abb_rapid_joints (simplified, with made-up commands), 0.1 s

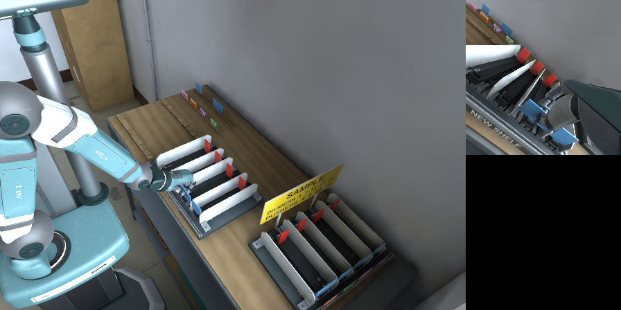R joints -91 9 144 -19 1, 40 428 93, -1 15 -99, 0 99 15, 0, tips 15 41 124, 24 54 125, 9 54 124. Torso joints 589. Base. Camera 630 135 948, -54 44 -72, 58 81 7
MoveAbsJ [-90.5,9.3,144.0,-19.0,1.0], v10, fine, tool0;
g_MoveTo 0.0;
Set_thumb [15.5,40.9,123.8];
Set_index [24.0,53.9,125.3];
Set_middle [8.9,53.8,124.4];
Set_torso [589.2];
Set_base [0.0,0.0,0.0];

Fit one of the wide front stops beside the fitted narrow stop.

MoveAbsJ [-90.5,9.1,143.8,-18.6,1.0], v20, fine, tool0;
g_MoveTo 2.2;
Set_thumb [15.0,37.8,123.8];
Set_index [23.9,56.9,125.3];
Set_middle [8.9,56.8,124.5];
